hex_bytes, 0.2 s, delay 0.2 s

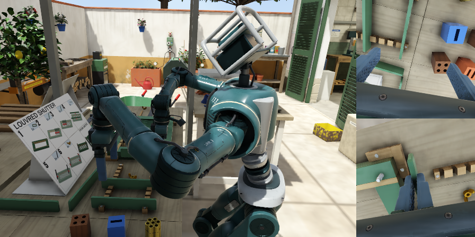R -57 491 972, 0 100 -1, -2 -1 -100, 7. L -192 383 648, 0 100 0, -1 0 -100, 110. Base. Camera 569, 1 34 94, 100 -3 0

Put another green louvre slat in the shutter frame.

7C75D173E6BF7CA81EFFF800800800800800800000800800800
